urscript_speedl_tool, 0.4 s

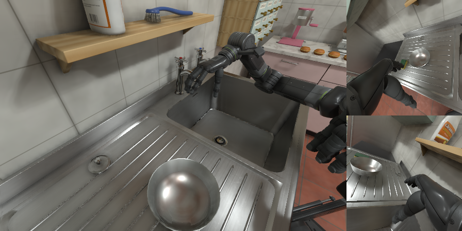R 117 299 484, -24 92 -33, -86 -35 -36, 96, tips 15 -12 123, 21 106 124, 4 106 125, -13 107 122, -28 104 102. L 255 163 139, 0 100 0, 99 0 13, 96, tips 15 12 123, 21 -106 124, 4 -106 125, -13 -107 122, -28 -104 102. Camera 1347, 1 65 76, 100 -2 0

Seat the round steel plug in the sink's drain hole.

speedl(in_tool([0.021, 0.182, 0.152, -0.14, -0.05, -0.07]), a=5) # right
rq_move(0) # right
set_thumb([0.000, 0.000, 0.000]) # right
set_index([0.000, 0.000, 0.000]) # right
set_middle([0.000, 0.000, 0.000]) # right
set_ring([0.000, 0.000, 0.000]) # right
set_little([0.000, 0.000, 0.000]) # right
speedl(in_tool([-0.001, 0.001, 0.000, 0.00, 0.00, 0.00]), a=5) # left
rq_move(0) # left
set_thumb([0.000, 0.000, 0.000]) # left
set_index([0.000, 0.000, 0.000]) # left
set_middle([0.000, 0.000, 0.000]) # left
set_ring([0.000, 0.000, 0.000]) # left
set_little([0.000, 0.000, 0.000]) # left
